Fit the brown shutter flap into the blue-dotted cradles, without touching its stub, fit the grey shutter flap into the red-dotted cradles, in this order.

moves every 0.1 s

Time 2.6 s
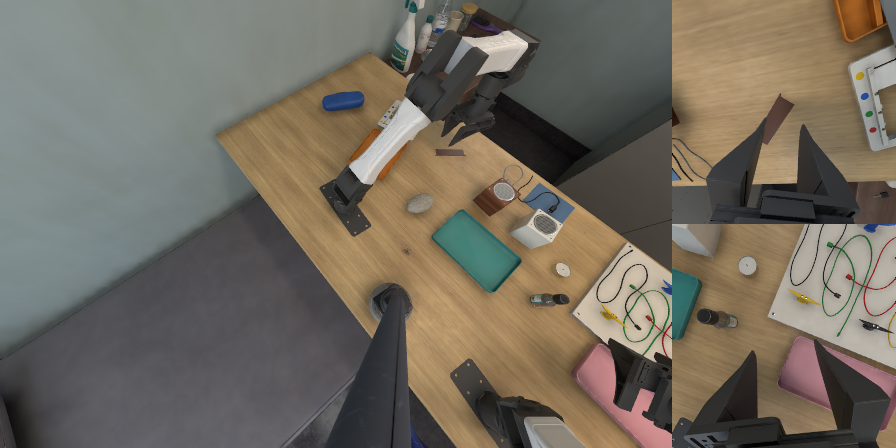C568 R652630233523589540595489471075 L595645381502600497478504598044

L519509495501532505500
L513509496500520504500
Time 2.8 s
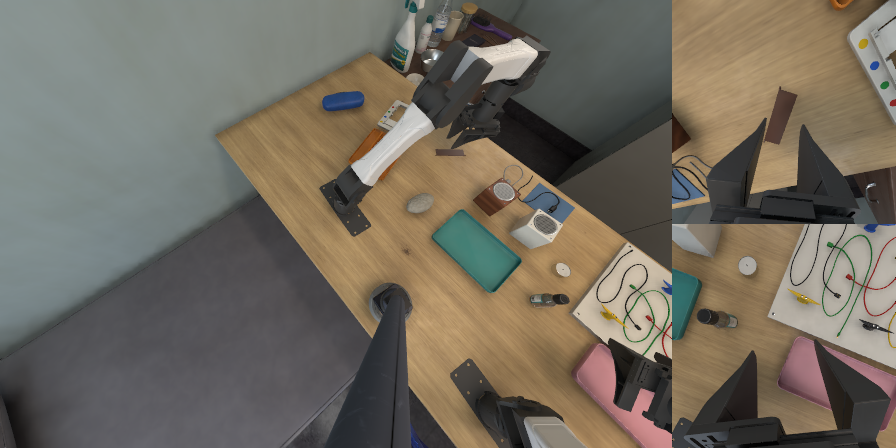C568 R652630233523589540595489471075 L598647380500600498497502600044

L508508497500510503500
L504507499
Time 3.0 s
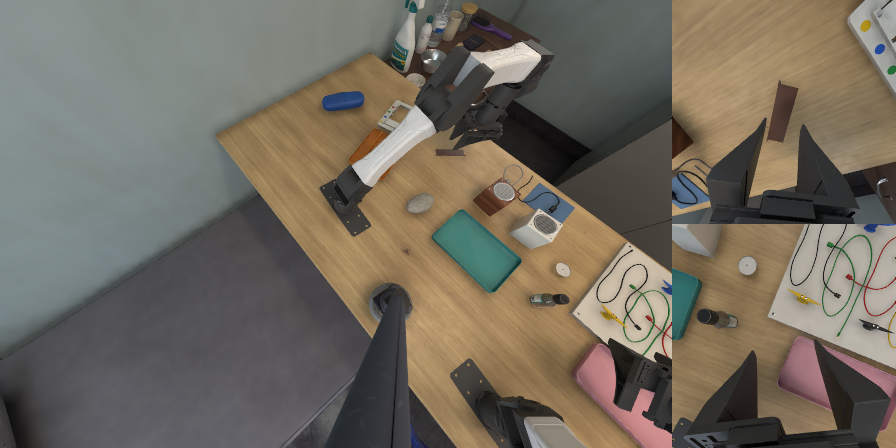C568 R652630233523589540595489471075 L600648379500600498501502600044

hold
hold
L498503499
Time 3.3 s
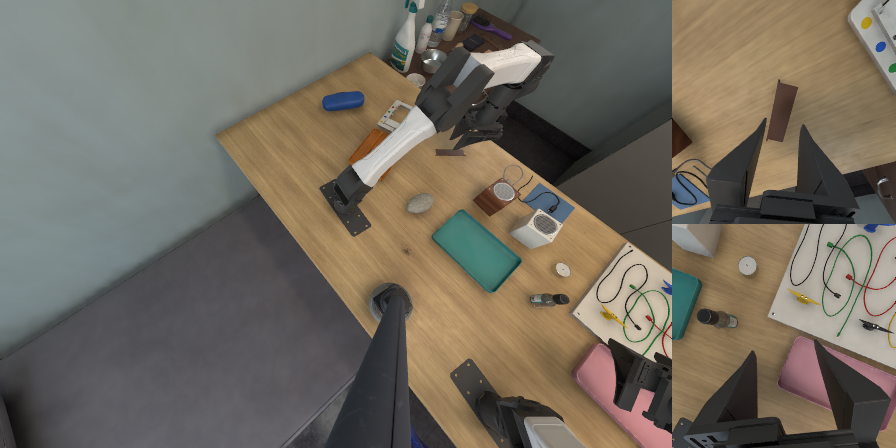C568 R652630233523589540595489471075 L601648379500600498501502600044

L498503499500502502493
L500504498501501500500
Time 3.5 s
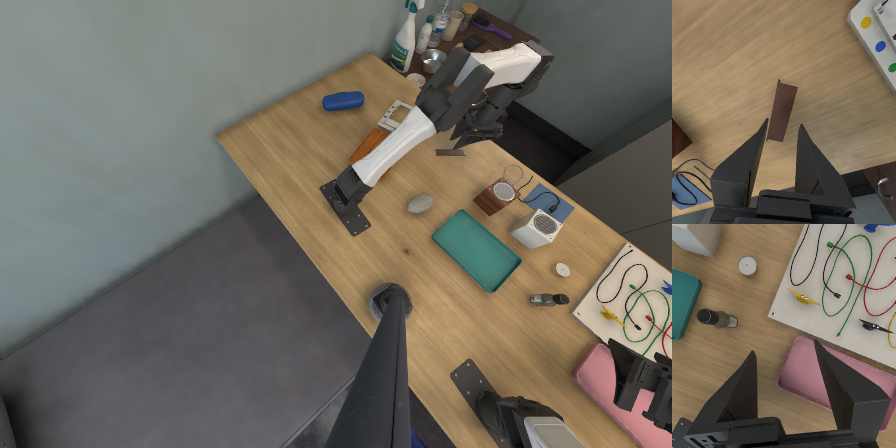C568 R652630233523589540595489471075 L601648380500600498502502600037

L502505497504500497500
L502506496506500495500
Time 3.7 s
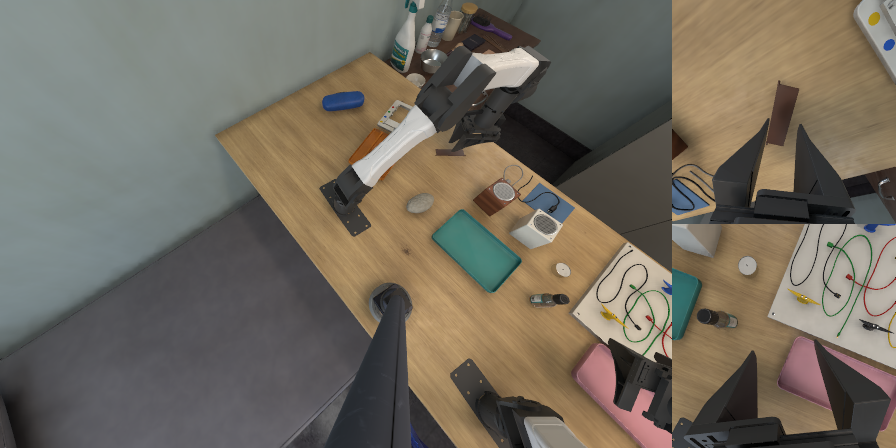C568 R652630233523589540595489471075 L601651379501600500502500600037

L504504497507501494500
L506503498507501494500
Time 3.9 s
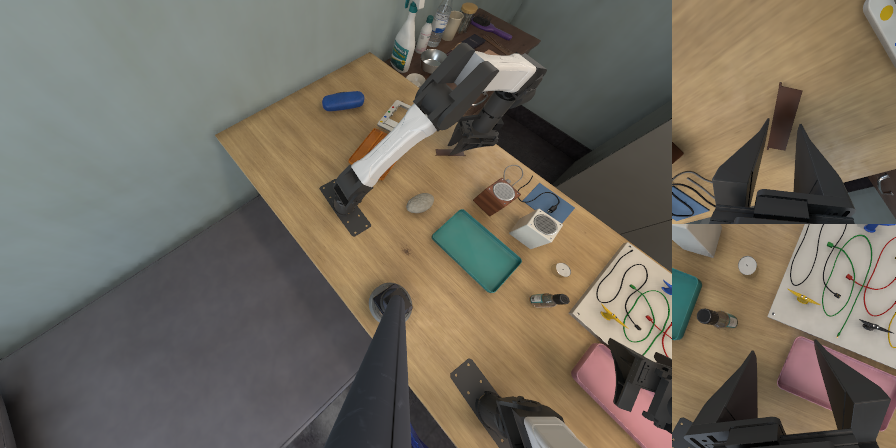C568 R652630233523589540595489471075 L601653378503600503503497600037

L505502499505500495500
L502501500
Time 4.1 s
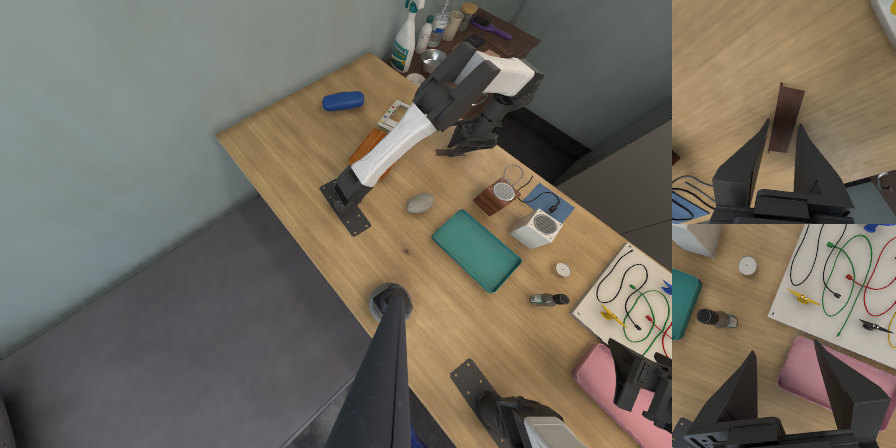C568 R652630233523589540595489471075 L602655378505600505503495600037

L502499501
hold
hold
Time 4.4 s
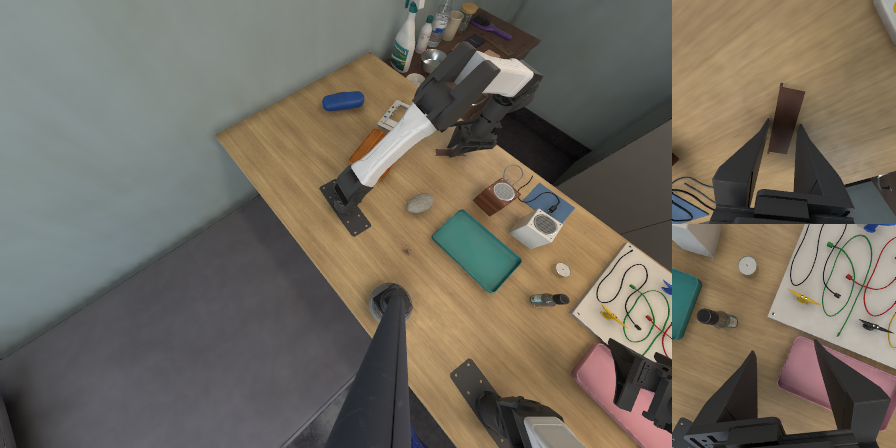C568 R652630233523589540595489471075 L602655378505600505503495600037

L502497501502499498494
L502497501502499498487
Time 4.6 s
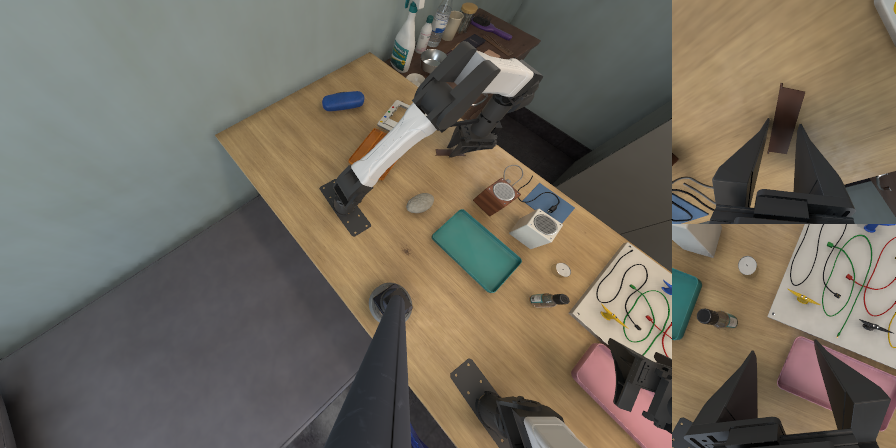C568 R652630233523589540595489471075 L602655378505600506503494600028

hold
L501496499500500498500
L500491498
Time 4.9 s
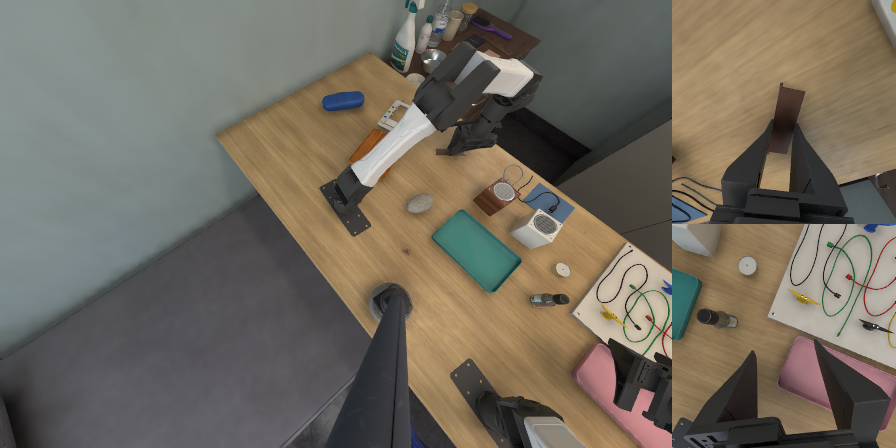C568 R652630233523589540595489471075 L602655378505600506502494600027

L500485497500500498495
L499480498
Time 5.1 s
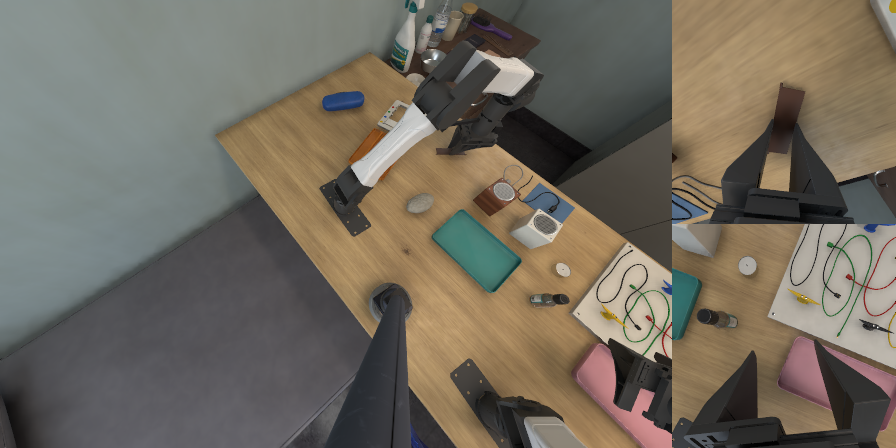C568 R652630233523589540595489471075 L601654378506600506502494600027

L500478498
L503478500501500498500
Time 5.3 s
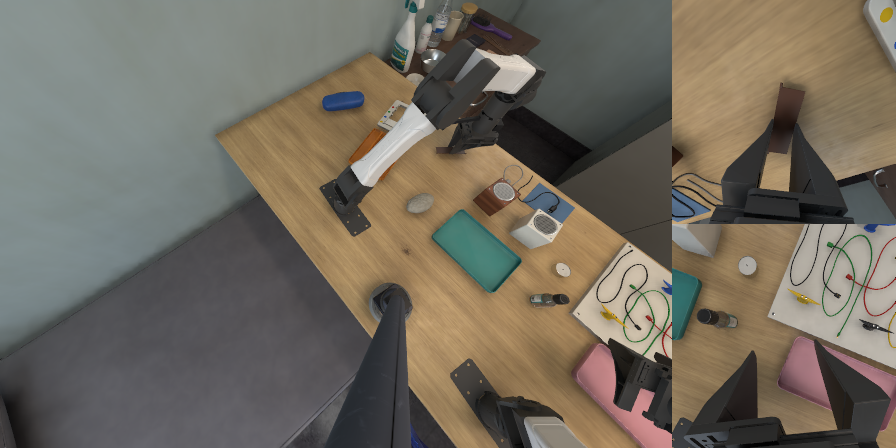C568 R652630233523589540595489471075 L601652378505600505502495600027

L505480499
hold
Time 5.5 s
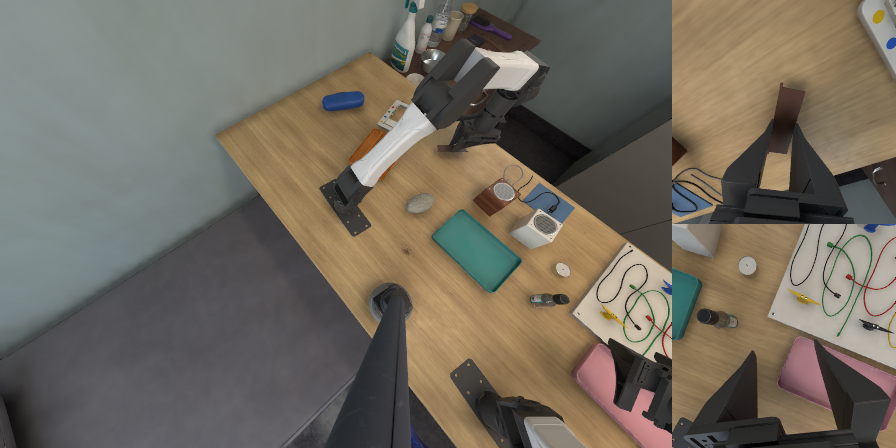C568 R652630233523589540595489471075 L601650378505600506503494600027

hold
hold
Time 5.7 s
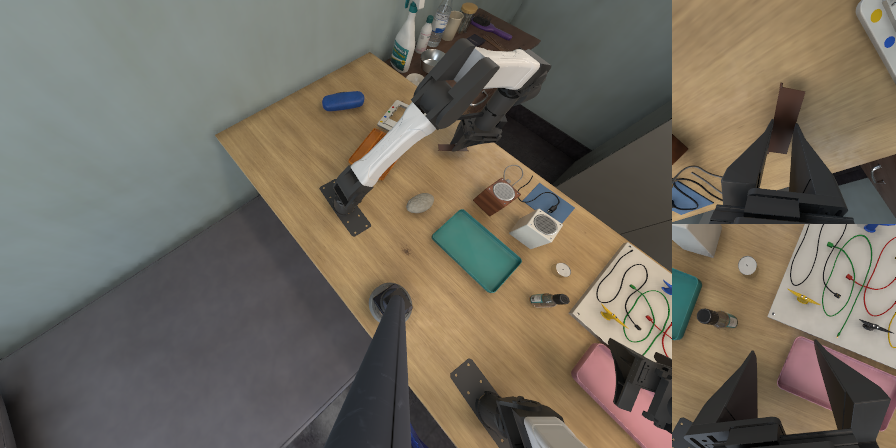C568 R652630233523589540595489471075 L601649378505600506503494600027

L492488507501505499500
L481487515501510501500
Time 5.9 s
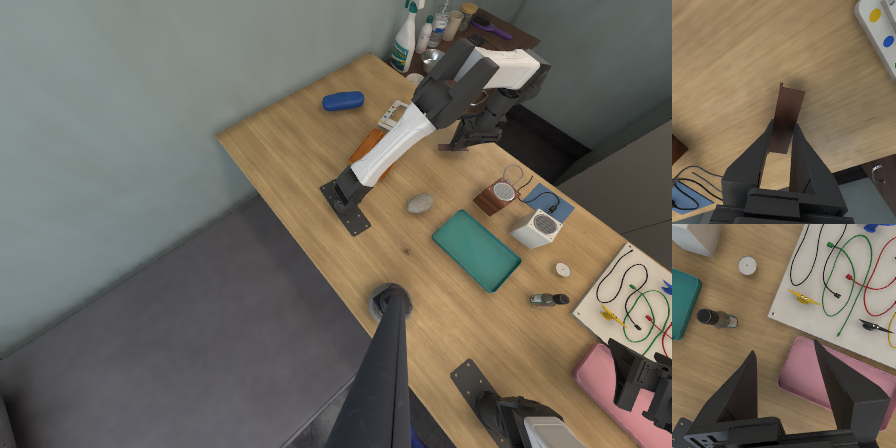C568 R652630233523589540595489471075 L600649379505600506504494600027

L469486525501516501500
L460487536501520501500
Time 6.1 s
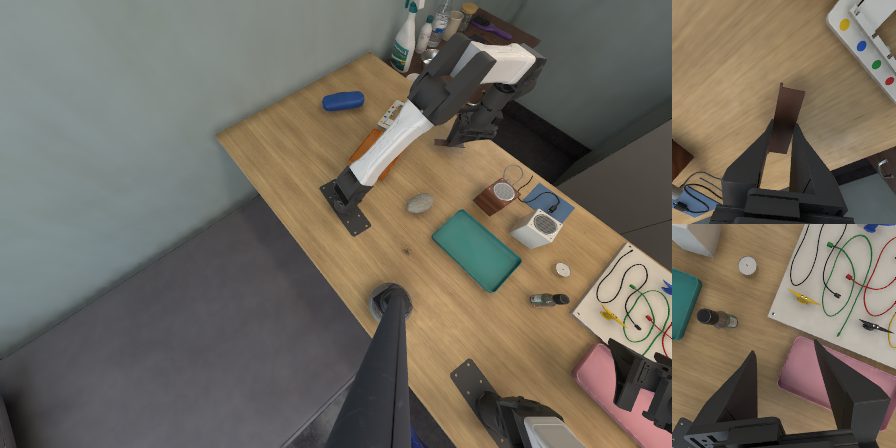C568 R652630233523589540595489471075 L595647383505600506515493599027

L451488544502522501500
L446491547501524501500
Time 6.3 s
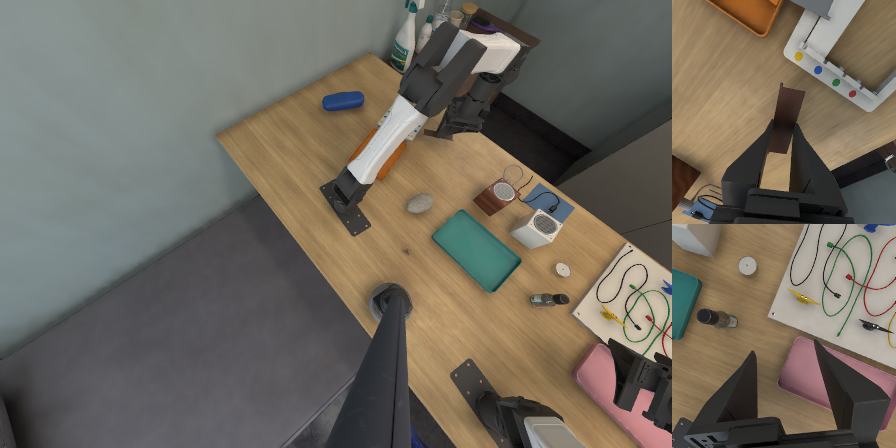C568 R652630233523589540595489471075 L586645392503600506530493595027

L448496544501523501500
L453500540501520501500
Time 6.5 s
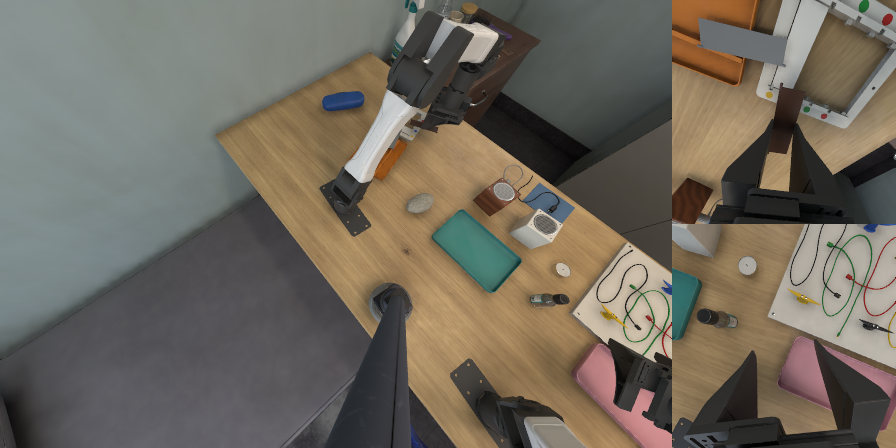C568 R652630233523589540595489471075 L575645402502600505544494589027

L463504532501514500500
L473505525501508499500
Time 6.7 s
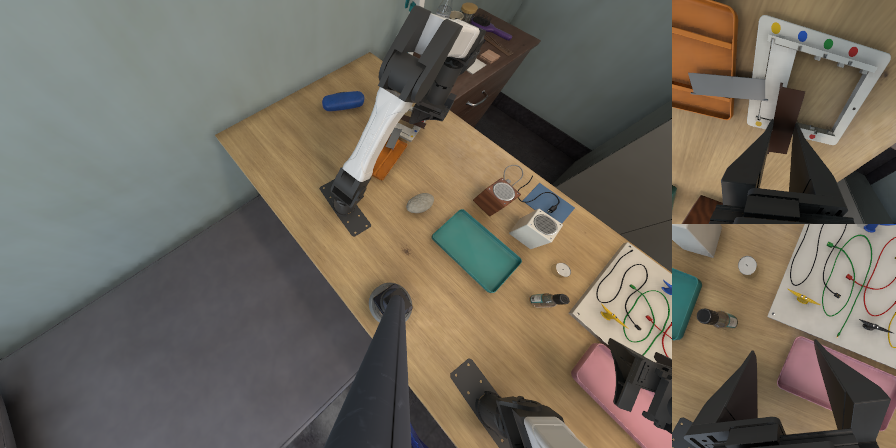C568 R652630233523589540595489471075 L567646408501600505554495584027

L484504516501504498500
L493501509
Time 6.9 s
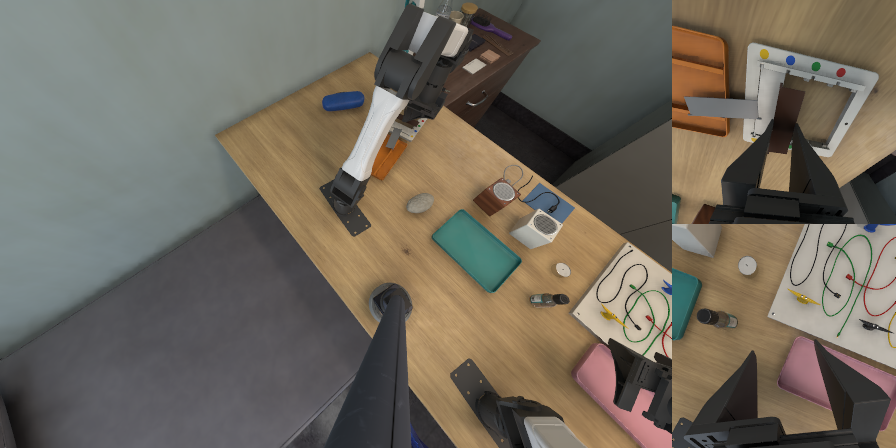C568 R652630233523589540595489471075 L563648412501600505557495582027

hold
L500497502502500498500
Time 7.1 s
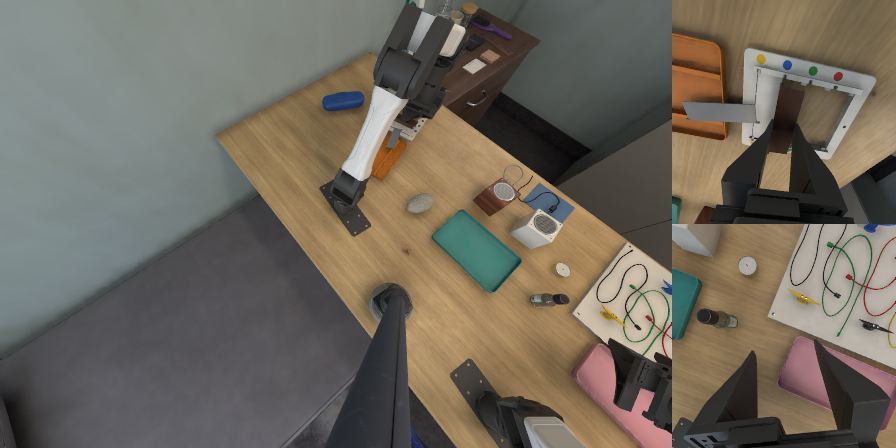C568 R652630233523589540595489471075 L562648412501600505557495582027

hold
hold
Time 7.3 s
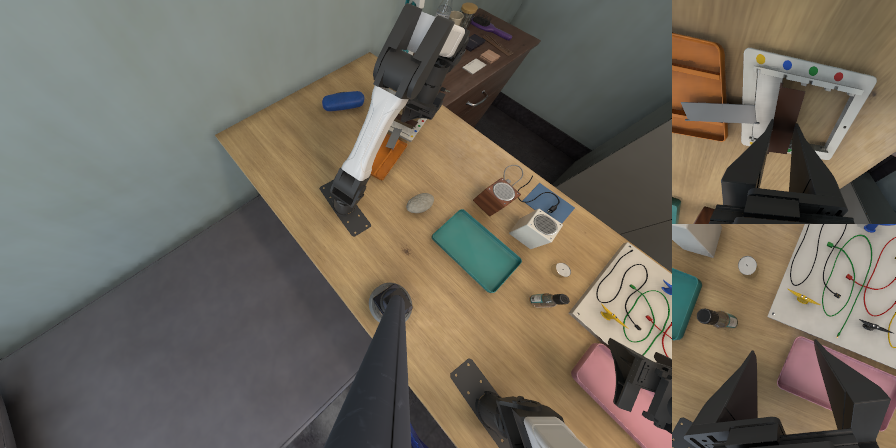C568 R652630233523589540595489471075 L562649413501600506557495582027

L497496503505499498500
L494496505509498498500
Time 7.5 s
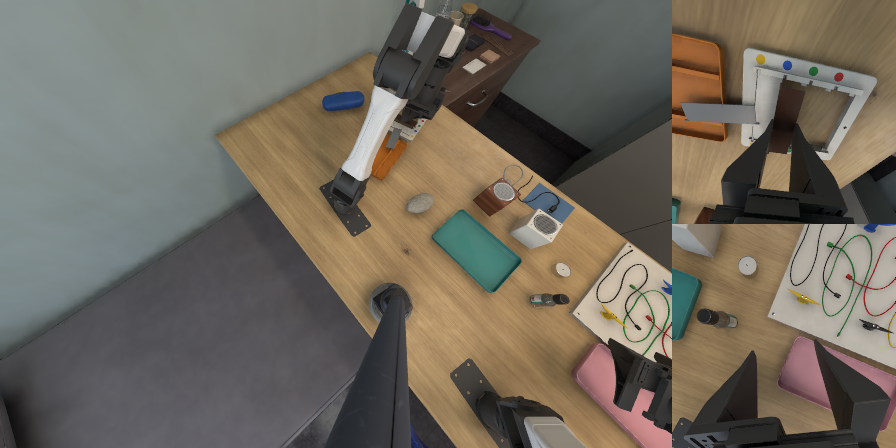C568 R652630233523589540595489471075 L562649413501600507557493582027

L494496504508498499500
L497498504
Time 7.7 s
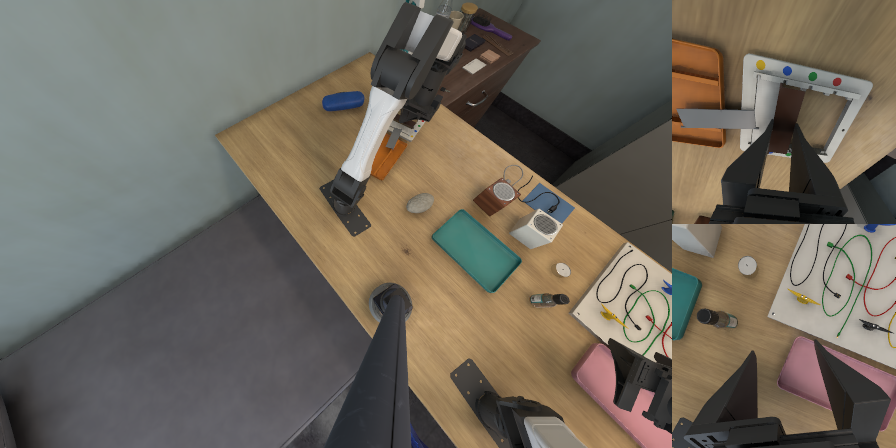C568 R652630233523589540595489471075 L561649413502599512556490582027

L498505503502499500500
L498510501500499501500
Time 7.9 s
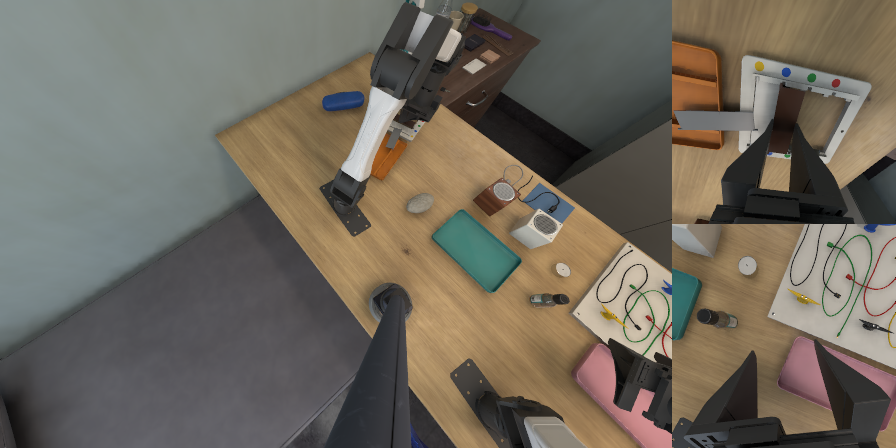C568 R652630233523589540595489471075 L561650413502599512556489582027

L498510501
L499509501
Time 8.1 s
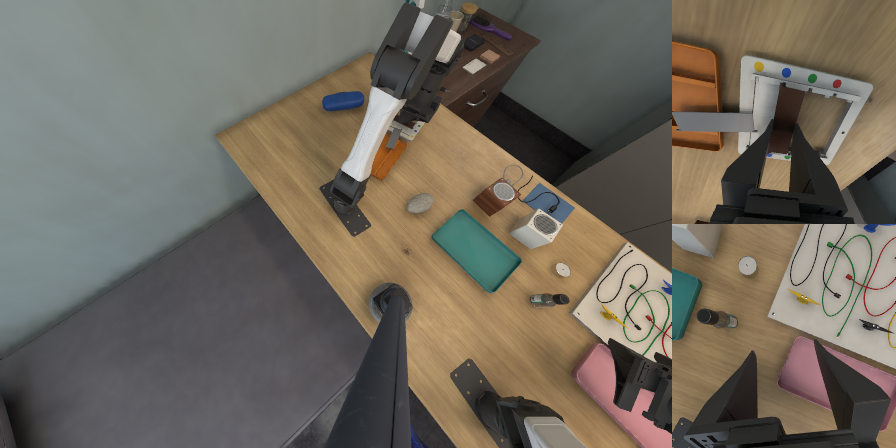C568 R652630233523589540595489471075 L561650413502599512556489582027

L498510501
hold
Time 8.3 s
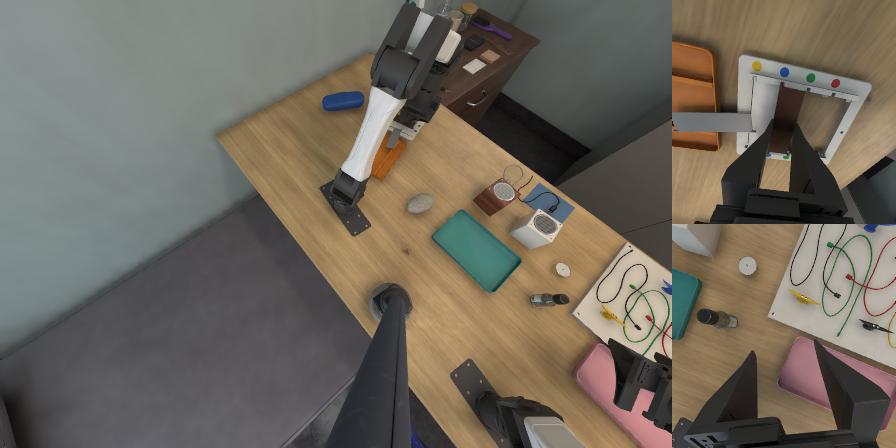C568 R652630233523589540595489471075 L561651414502599513556488582027

L497509500
hold
hold
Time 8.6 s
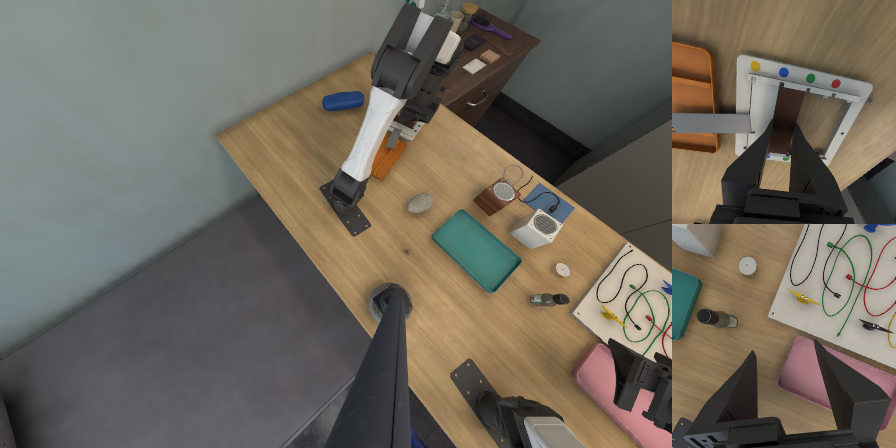C568 R652630233523589540595489471075 L561651414502599513556489582027

hold
L499502500500500501500
L500497500501500500510
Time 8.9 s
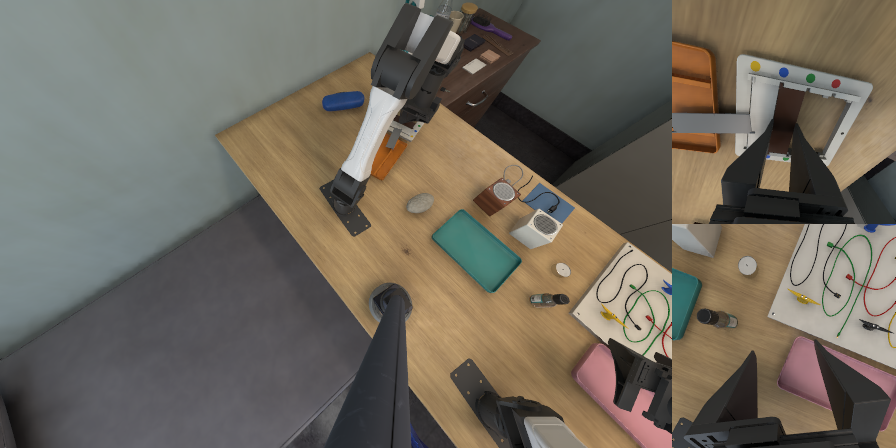C568 R652630233523589540595489471075 L561651414502599513556488582027

L499496501501500499504
hold
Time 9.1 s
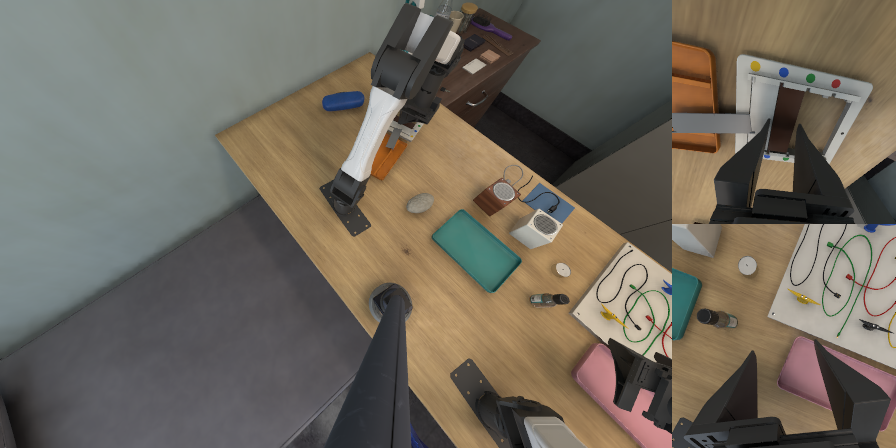C568 R652630233523589540595489471075 L561651414502599513556488582031

L500497500
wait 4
L500489497502497499500
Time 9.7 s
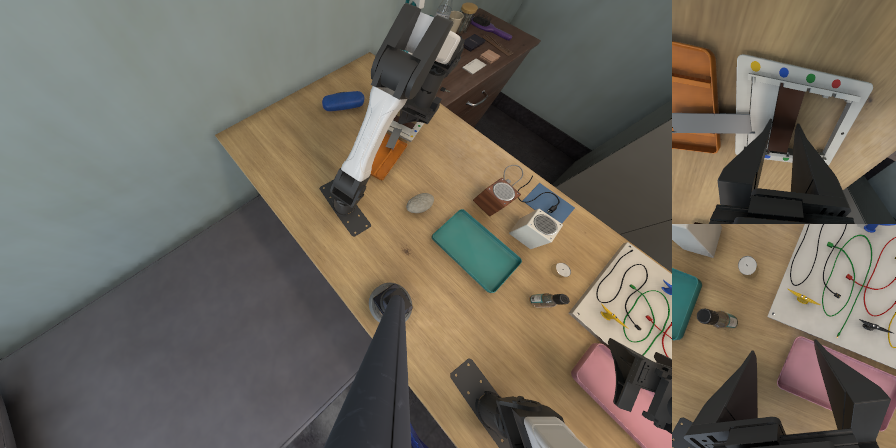C568 R652630233523589540595489471075 L561651414502599513556488582031

L500481494502493498513
L496478490502482496500
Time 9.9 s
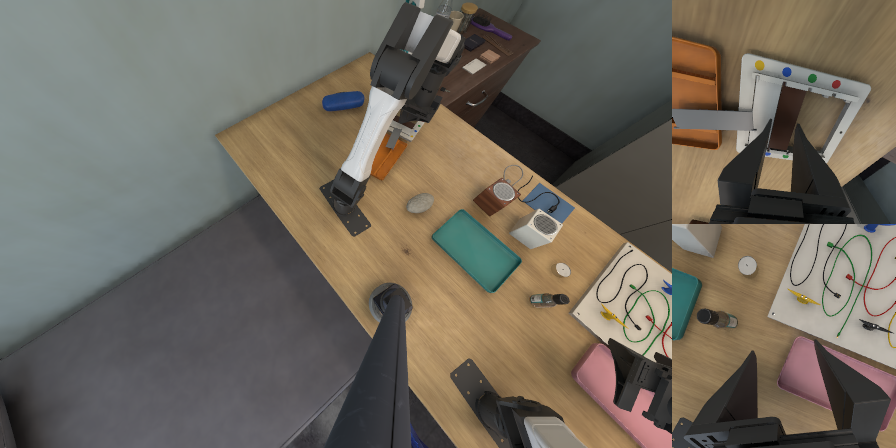C568 R652630233523589540595489471075 L561649413502599513552488584038

L495479487503470493500
L494480487505460489500
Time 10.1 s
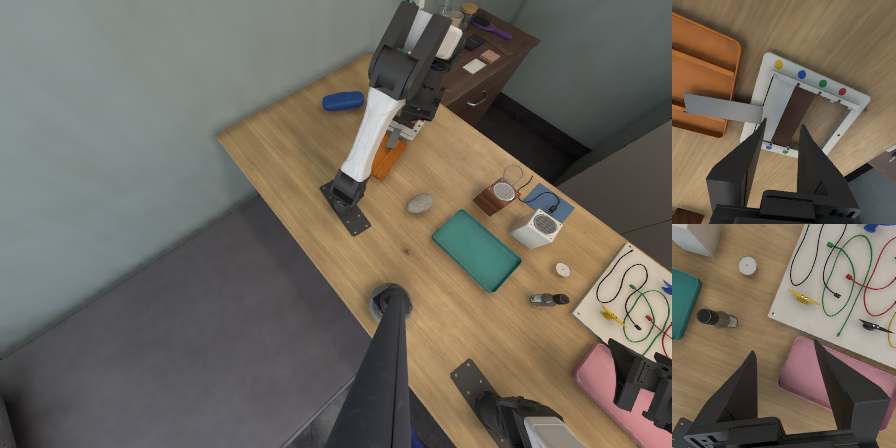C568 R652630233523589540595489471075 L560646410503599514535485593044

L492484486505454488500
L492489485504453487500
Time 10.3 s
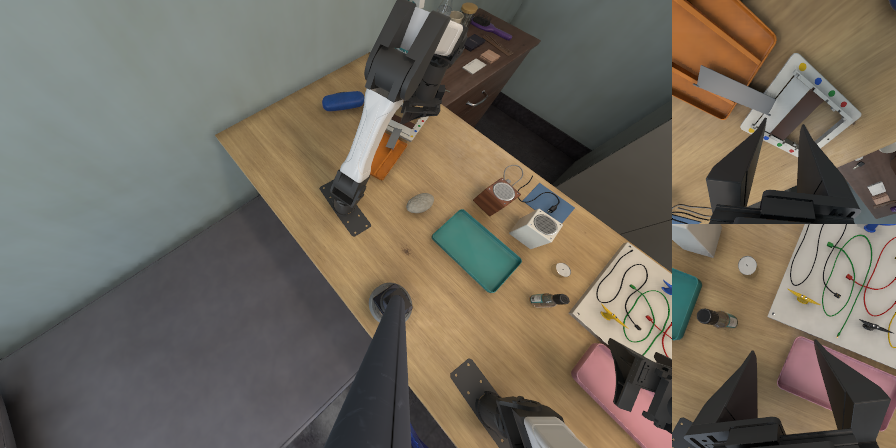C568 R652630233523589540595489471075 L558643408506598519504481598044

L492494485503452486500
L491497486503452486500
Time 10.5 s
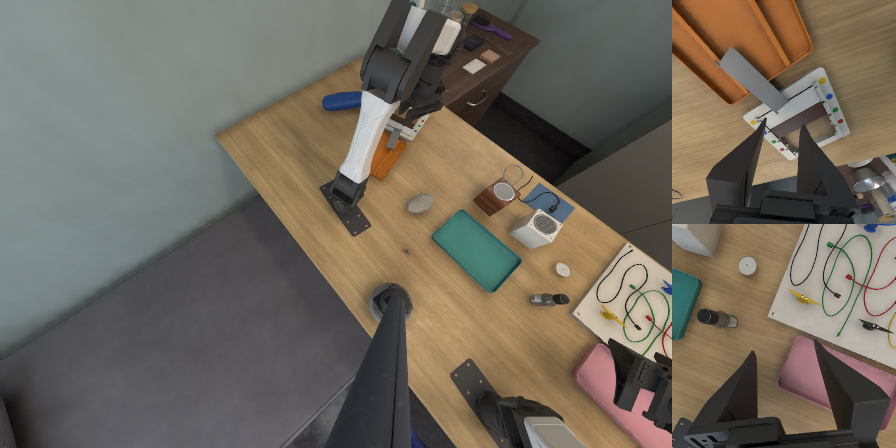C568 R652630233523589540595489471075 L557642404508597522471481594044

L491499487503453485500
L493500488503456485500
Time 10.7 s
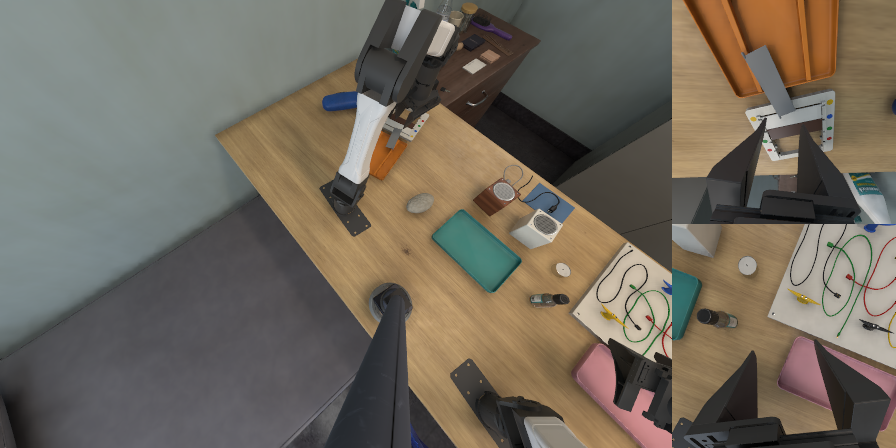C568 R652630233523589540595489471075 L555642401509596525441485579044

L493501489503460486500
L495502493503467488500
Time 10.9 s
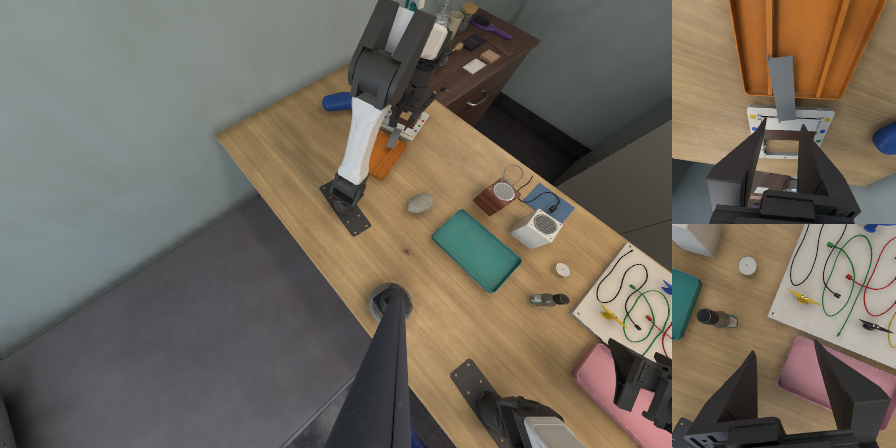C568 R652630233523589540595489471075 L554643399511595529421491560044

L496504495502474490500
L497504498502485494500
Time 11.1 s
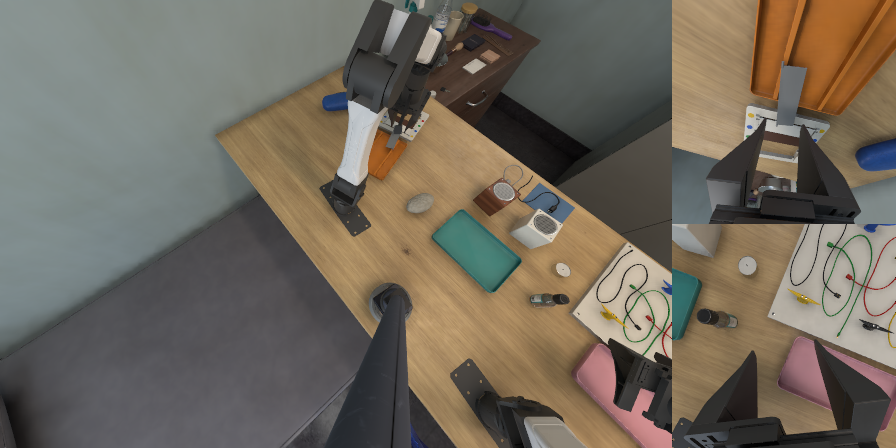C568 R652630233523589540595489471075 L554644397512594531411496545044

L498504500502493497500
L499502501
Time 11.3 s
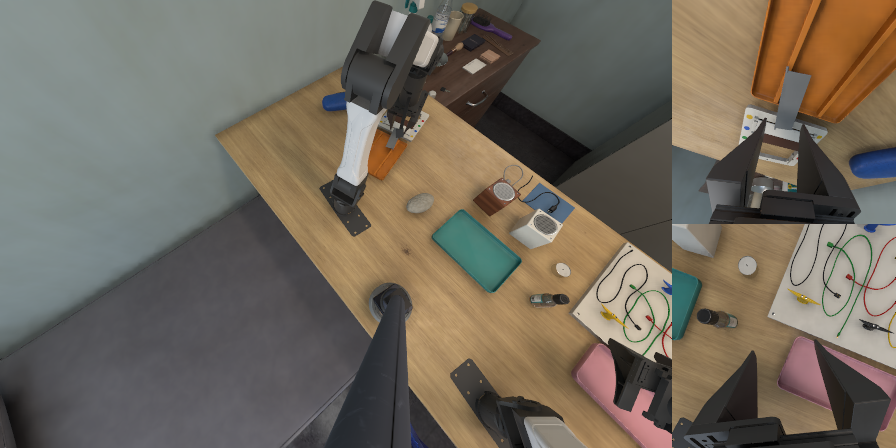C568 R652630233523589540595489471075 L553645396512594531409498541044

hold
hold
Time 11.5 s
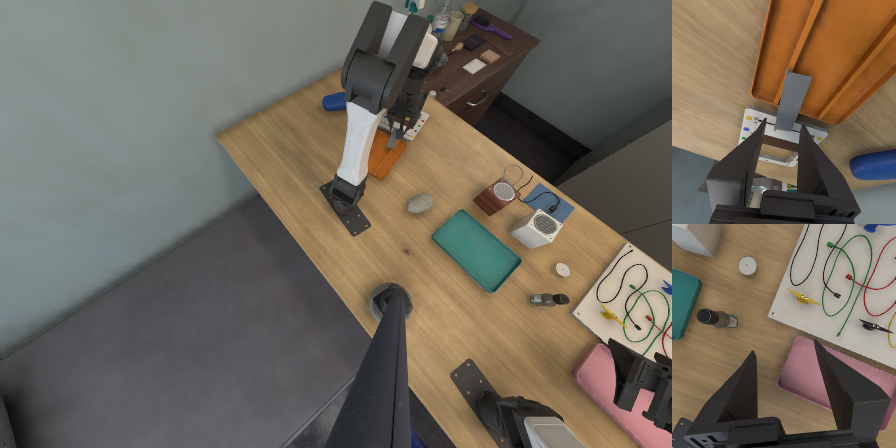C568 R652630233523589540595489471075 L553646396512594531409498541044

hold
L499506502501499499493
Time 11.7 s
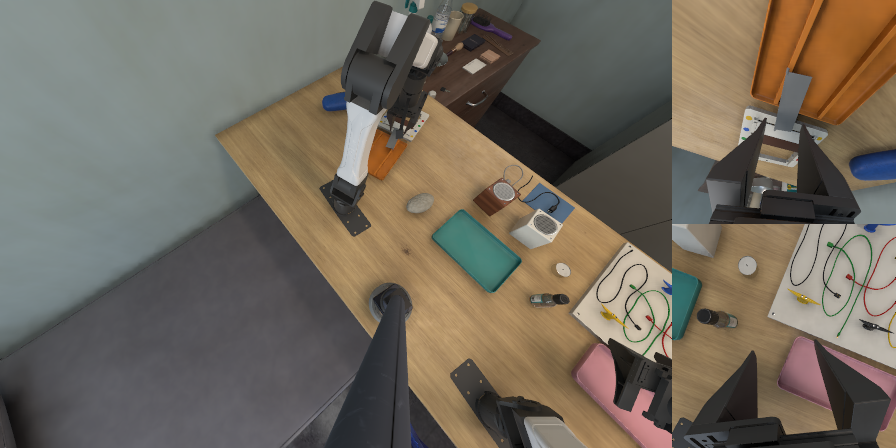C568 R652630233523589540595489471075 L553646396512594531409498541044

L500514503500500499500
L499516503
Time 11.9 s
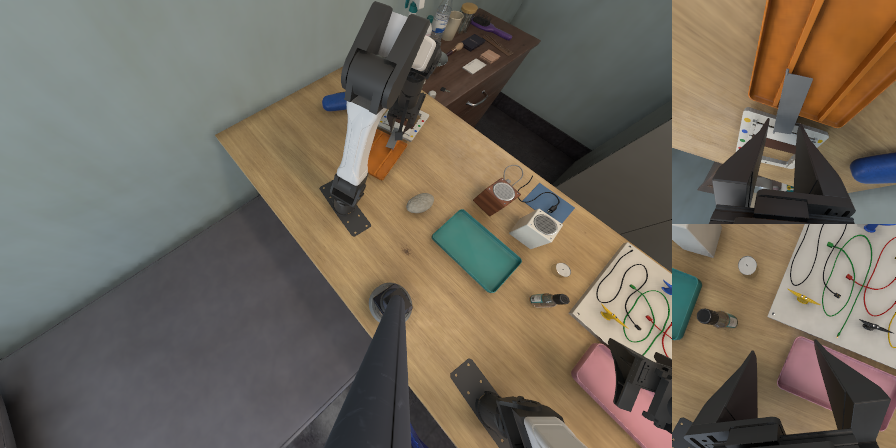C568 R652630233523589540595489471075 L554648397513594532409499541037

L499516504
L498514501
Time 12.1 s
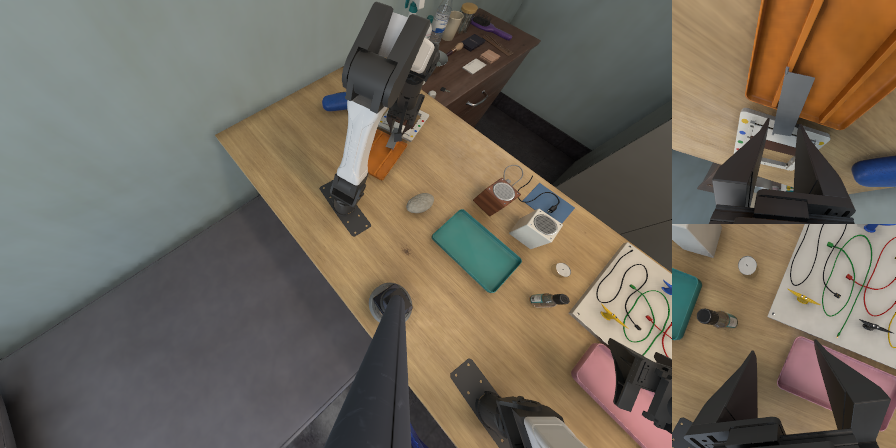C568 R652630233523589540595489471075 L553650398513594533408499540037

L498512500
hold
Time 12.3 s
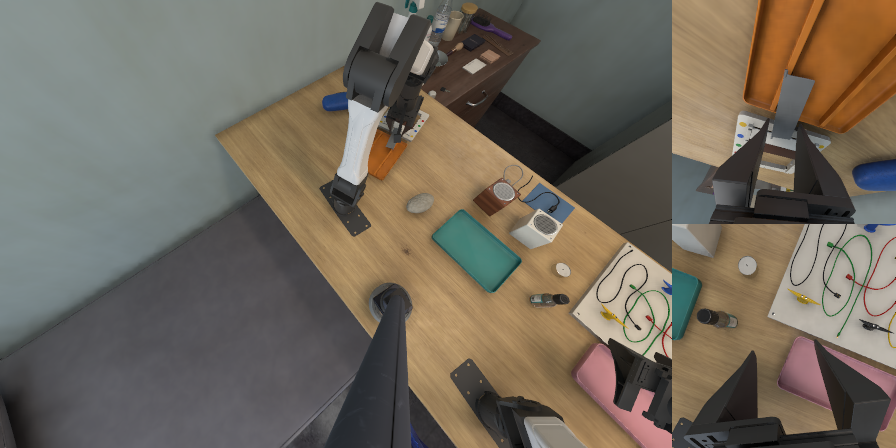C568 R652630233523589540595489471075 L553651398513594532408498540037

L499506499
hold
hold
